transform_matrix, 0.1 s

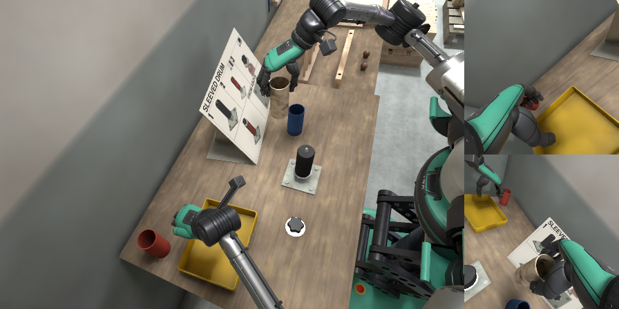R 545 -108 280, -2 1 -100, 90 44 -1, 48, tips 15 14 124, 21 78 126, 4 77 126, -12 70 122, -28 72 109. L 623 287 138, 0 -1 -100, -100 8 0, 72, tips 15 -3 124, 21 -90 126, 4 -91 125, -13 -91 122, -28 -92 108. Base. Camera 382 411 775, 33 -46 -82, -90 -40 -14
right matrix: -0.439 0.898 -0.016 0.545 0.898 0.439 0.007 -0.108 0.013 -0.012 -1.000 0.280; gripper: 0.048; thumb: 0.015 0.014 0.124; index: 0.021 0.078 0.126; middle: 0.004 0.077 0.126; ring: -0.012 0.070 0.122; little: -0.028 0.072 0.109
left matrix: -0.081 -0.997 -0.004 0.623 -0.997 0.081 -0.009 0.287 0.009 0.004 -1.000 0.138; gripper: 0.072; thumb: 0.015 -0.003 0.124; index: 0.021 -0.090 0.126; middle: 0.004 -0.091 0.125; ring: -0.013 -0.091 0.122; little: -0.028 -0.092 0.108
base: 0.000 0.000 0.000

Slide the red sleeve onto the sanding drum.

right matrix: -0.387 0.922 -0.005 0.590 0.922 0.387 0.005 -0.144 0.007 -0.003 -1.000 0.274; gripper: 0.033; thumb: 0.016 0.037 0.120; index: 0.020 0.065 0.123; middle: 0.004 0.068 0.124
left matrix: 0.077 -0.997 0.004 0.674 -0.997 -0.077 -0.001 0.318 0.002 -0.004 -1.000 0.151; index: 0.021 -0.091 0.126
